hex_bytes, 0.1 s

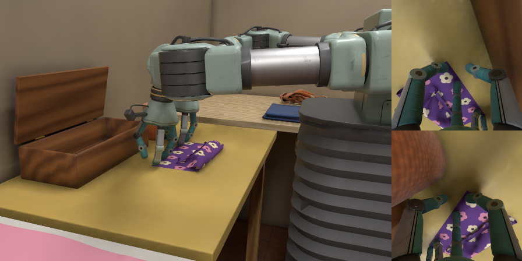R -43 299 1062, -12 99 4, 95 12 -30, 39, tips 0 -28 146, 24 14 147, -24 14 147. L -96 299 894, -12 99 3, -95 -12 30, 39, tips 0 28 147, 24 -13 146, -24 -13 146. Base. Camera 316, 1 25 97, 100 -3 0

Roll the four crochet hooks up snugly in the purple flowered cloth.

7EE80D804800800800CC38008008008008008008008008007ED7F07FE800800800C91800800800800800800800800800800800800
